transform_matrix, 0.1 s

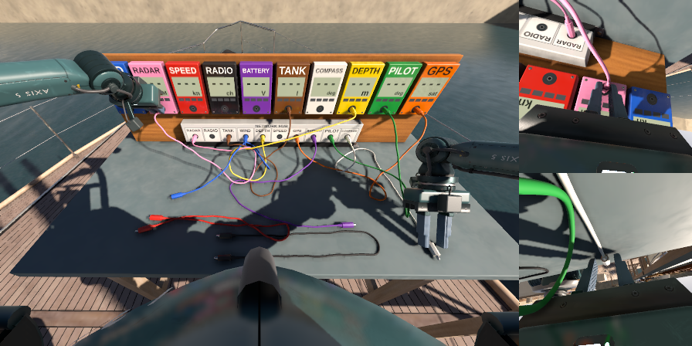R 298 -400 18, -70 3 -72, -4 -100 0, 31. L 656 315 160, 69 0 -72, 1 100 0, 13. Base. Head 0 46. Camera 109 0 440, 70 0 -72, 0 -100 0
right matrix: 0.717 -0.041 -0.696 0.298 -0.033 -0.999 0.025 -0.400 -0.697 0.005 -0.717 0.018; gripper: 0.031
left matrix: -0.719 0.008 0.695 0.656 0.006 1.000 -0.005 0.315 -0.695 0.001 -0.719 0.160; gripper: 0.013
base: 0.000 0.000 0.000
head: 0.000 0.801

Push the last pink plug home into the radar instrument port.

right matrix: 0.709 -0.039 -0.704 0.299 -0.030 -0.999 0.026 -0.400 -0.705 0.003 -0.709 0.016; gripper: 0.000
left matrix: -0.706 0.007 0.708 0.656 0.005 1.000 -0.004 0.316 -0.708 0.001 -0.706 0.161; gripper: 0.030
